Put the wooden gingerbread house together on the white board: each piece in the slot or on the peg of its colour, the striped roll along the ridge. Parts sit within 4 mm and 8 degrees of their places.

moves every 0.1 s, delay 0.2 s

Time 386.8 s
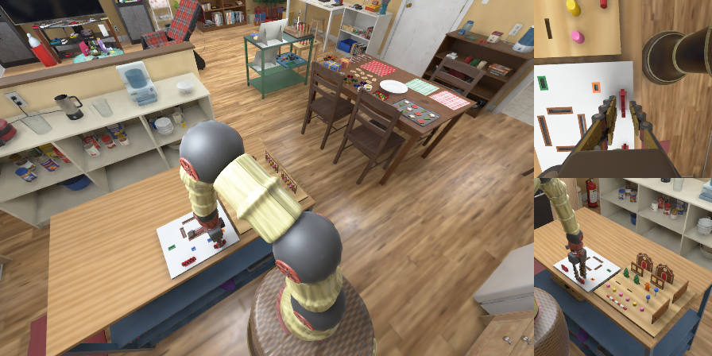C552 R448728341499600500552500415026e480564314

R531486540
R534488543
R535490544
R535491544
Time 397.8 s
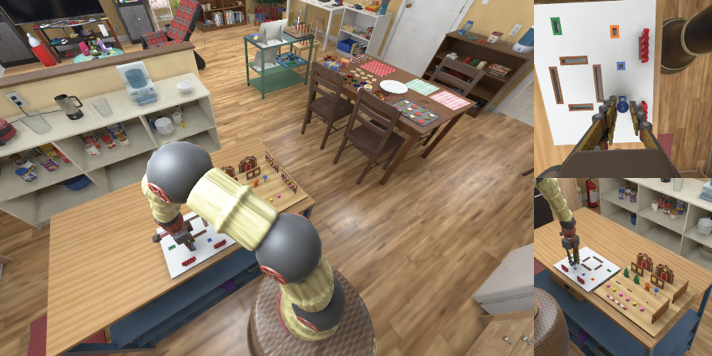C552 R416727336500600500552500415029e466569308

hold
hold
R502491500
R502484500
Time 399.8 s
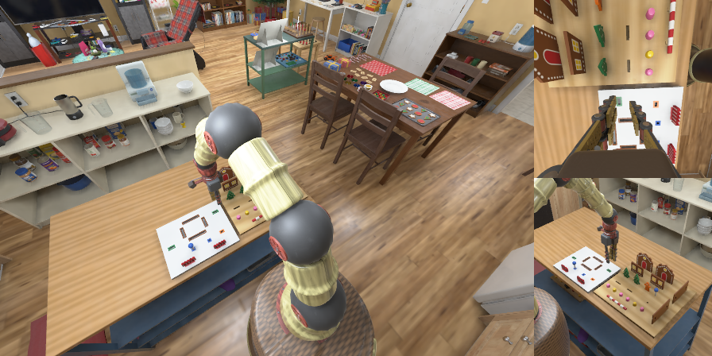C552 R444711388499600499552500415026e487565329

R518504532
R514506524
R508508514
R504507506
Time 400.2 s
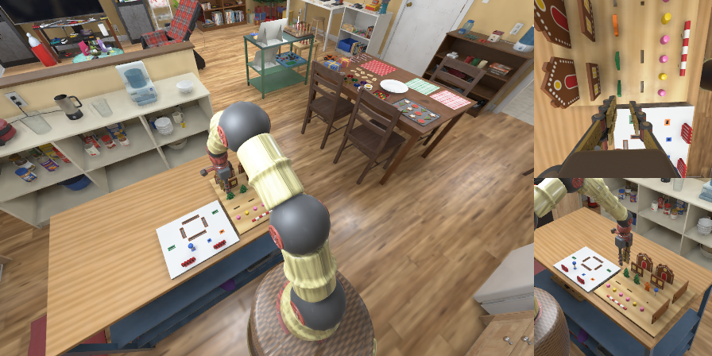C552 R451712403499600500552500415026e491569337

R502504501
R501500499
hold
hold
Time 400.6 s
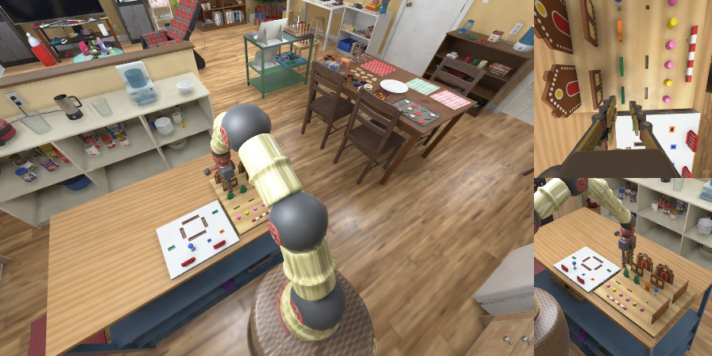C552 R453715406499600500552501415026e492572341

R500504499
R499510500
R500517499
R500519500500500500500
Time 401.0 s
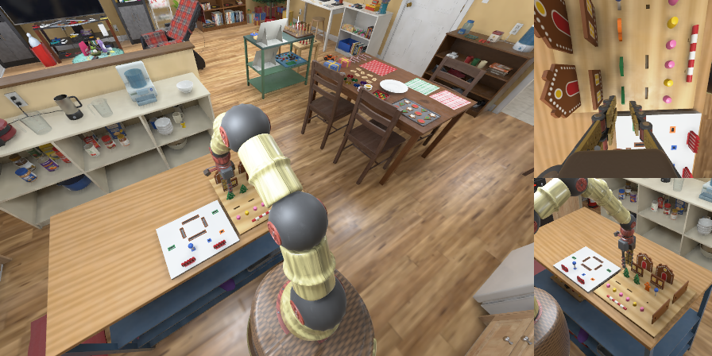C552 R453717406499600500552501415026e492573341

R501521498
R501518499500500500486
R501514499
R501509499
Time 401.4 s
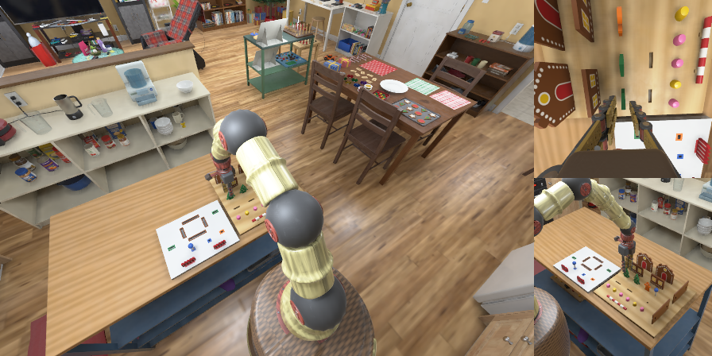C552 R453726406499600500552500415026e490578344

hold
hold
R501498500
R501499500500500500488
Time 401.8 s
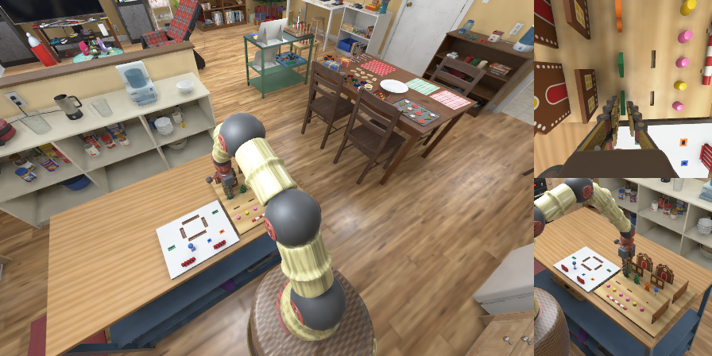C552 R453729406499600500552500415012e489581345

Re497502505
hold
hold
hold
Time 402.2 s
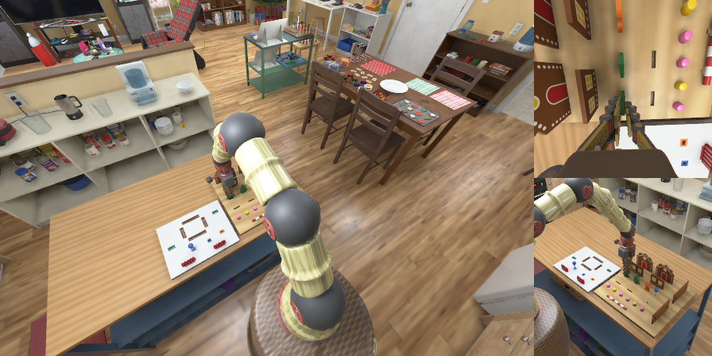C552 R453729406499600500552500415008e489581346

hold
hold
hold
R501491499
R500485498
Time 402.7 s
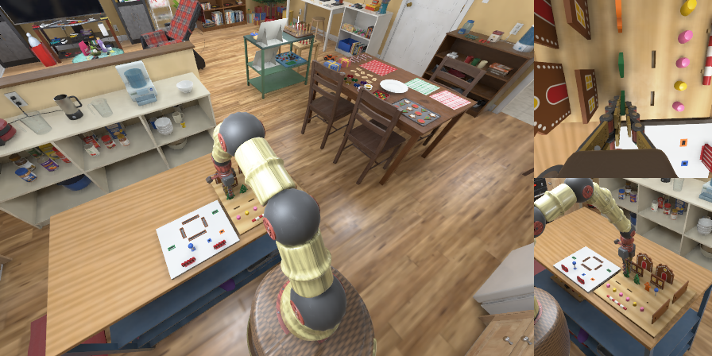C552 R453729406499600500552500415007e489581346

R493480491
R486482481
R476484471
R468488463
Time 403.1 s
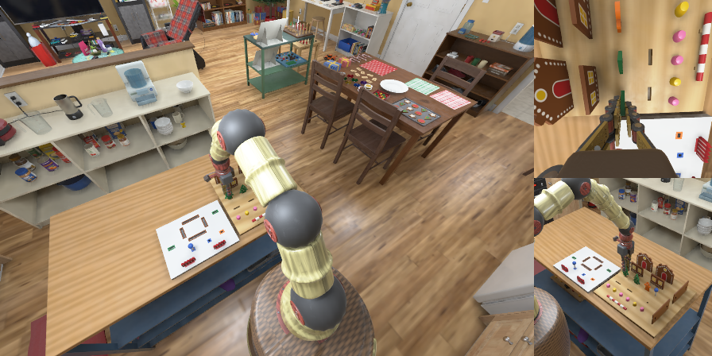C552 R450724403499600500552500415007e489578343

R464491459
R464493458
R465494458
R465495458
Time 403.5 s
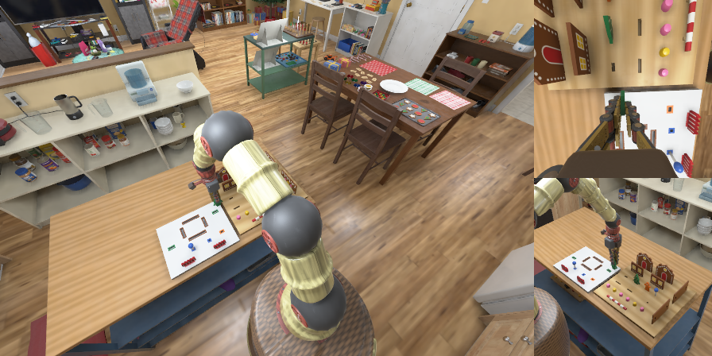C552 R435719387500600500552500415007e481572332

R465495459
R465496459
R465497458
R465498458
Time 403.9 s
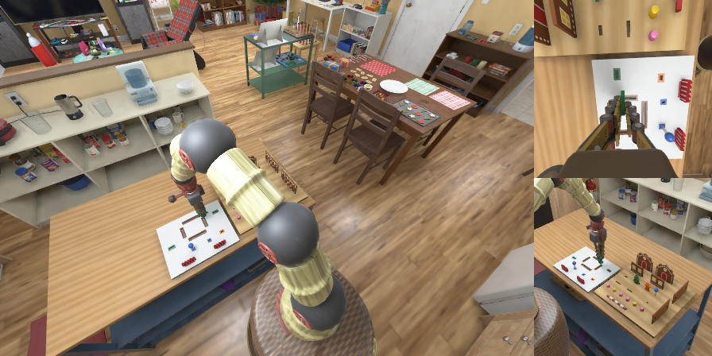C552 R421718372500600500552500415007e475570325

R465499459
R465500459
R467501461
R469502464
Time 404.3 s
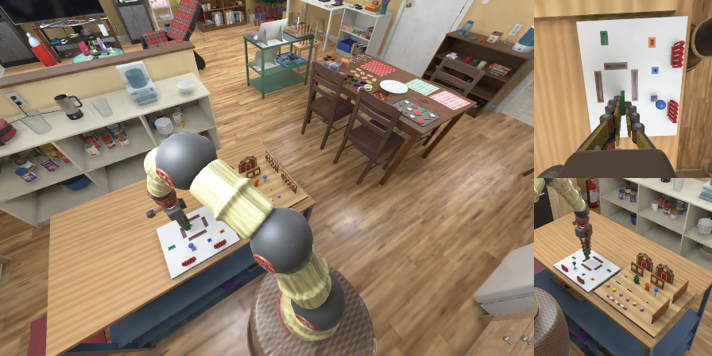C552 R406718354500600500552500415007e467571316

R474505470
R480507476
R488509486
R496509494
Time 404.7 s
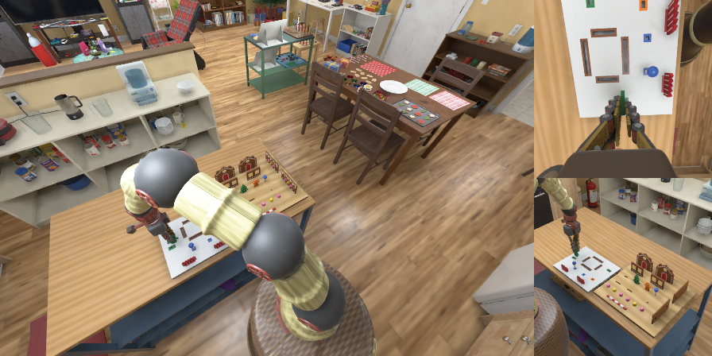C552 R393720340500600500552500415007e459574308

R500505499
hold
hold
hold
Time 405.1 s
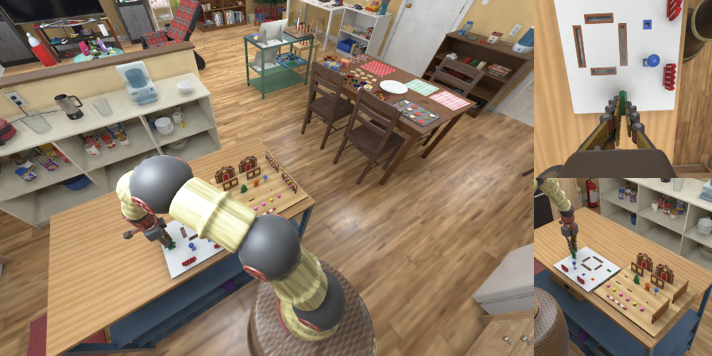C552 R391724338499600500552500415007e456577307

R502499499
R502501499
R502501500
R501501500
R501501500
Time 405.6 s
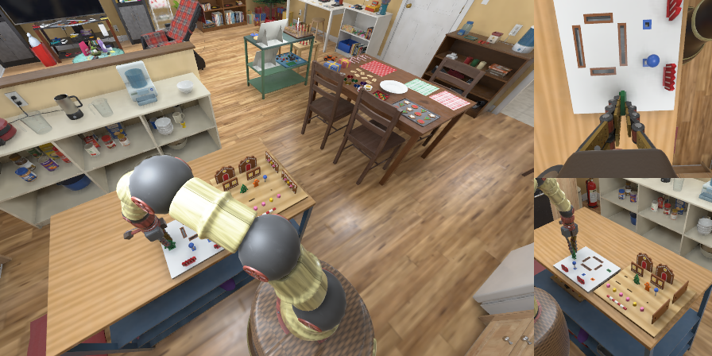C552 R391724337499600500552500415007e456577307

R502502499
R502502500
R501503500
R501504500
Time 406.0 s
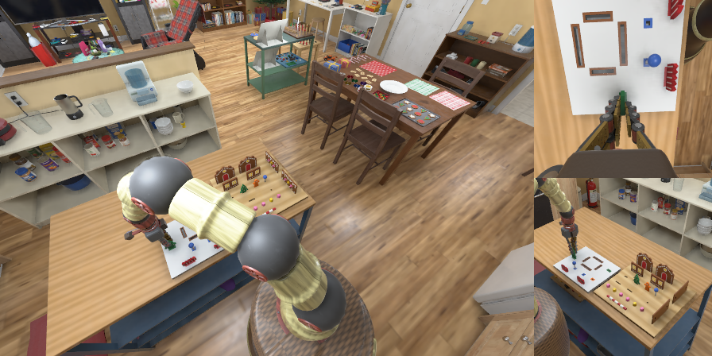C552 R391726337499600500552500415007e455578307

R502504499
hold
R502499500
hold
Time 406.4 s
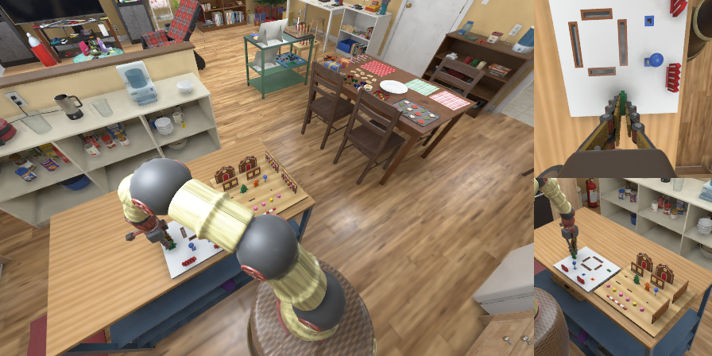C552 R391728337499600500552500415007e455580308

hold
R501498499500500500519
hold
hold
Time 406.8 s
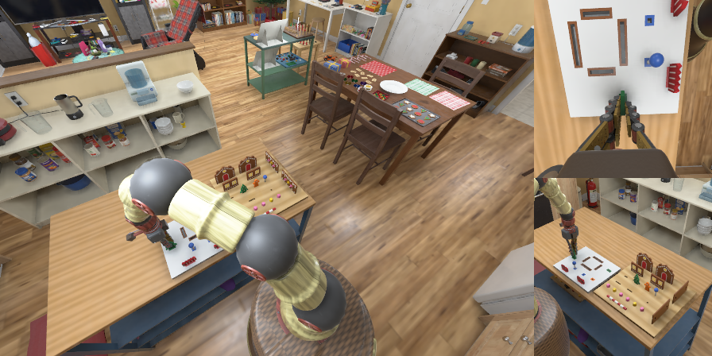C552 R391728337499600500552500415007e454580308

R502498500
hold
hold
hold
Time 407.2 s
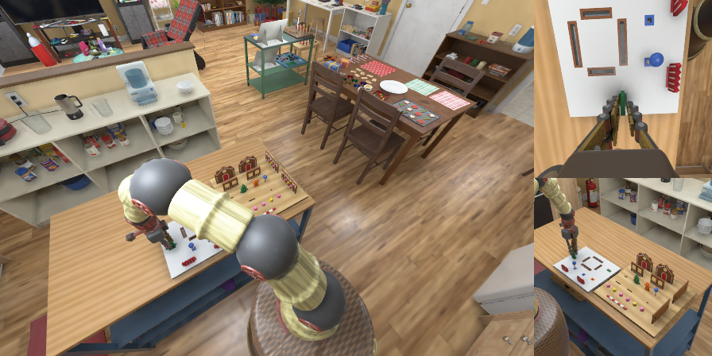C552 R391728337499600500552500415022e454580308

hold
hold
hold
hold
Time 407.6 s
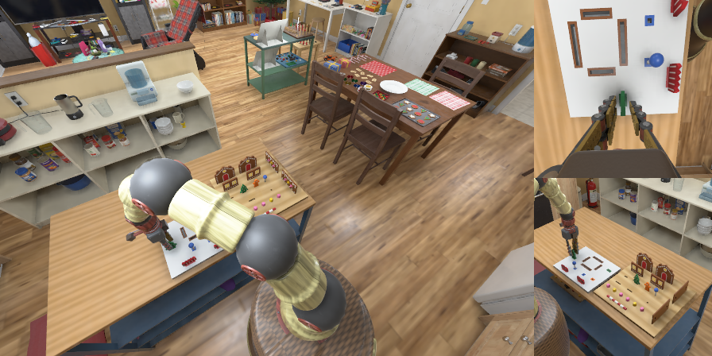C552 R391728337499600500552500415026e454580308

hold
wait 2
R501491500
R501483500
R501474500
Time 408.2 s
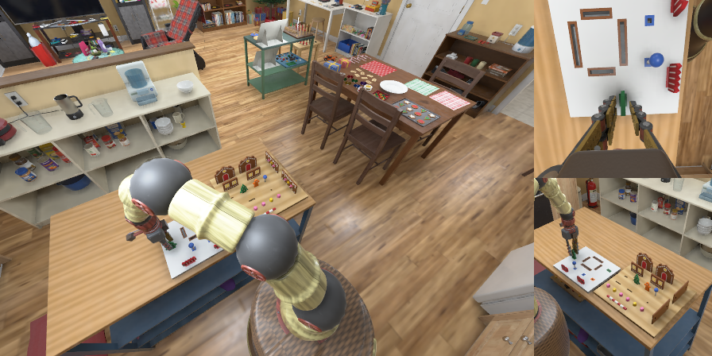C552 R391728337499600500552500415026e454580308

R503471500500500500510
R506473504
R512479509
R523485519
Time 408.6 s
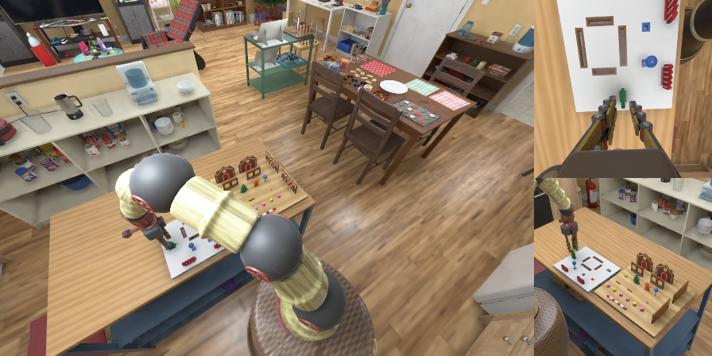C552 R391720338499600500552500415026e458574306

R533488529
R539491535
R541493536
R542496536
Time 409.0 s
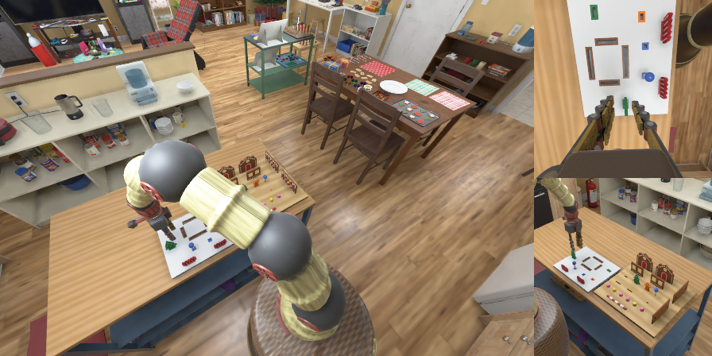C552 R402713347499600500552500415036e467567311

R542497535
R542498535
R541499536
R541499537
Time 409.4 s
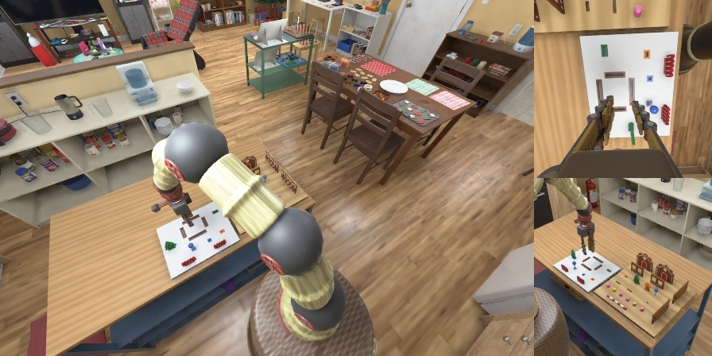C552 R416712360499600499552500415036e474565316

R541499536
R542499536
R542500536
R541500536
